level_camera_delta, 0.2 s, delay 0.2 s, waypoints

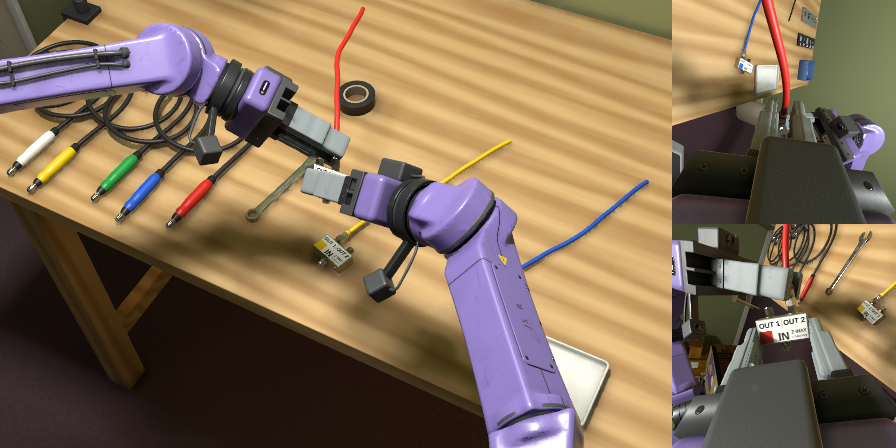R -67 811 681, -67 41 61, 66 71 25, 54. L -67 805 738, 83 52 -23, 43 -83 -35, 17. Camera 1865, -6 79 61, 100 8 0

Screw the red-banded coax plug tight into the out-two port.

R501500500500499499490 L503498495506462590500
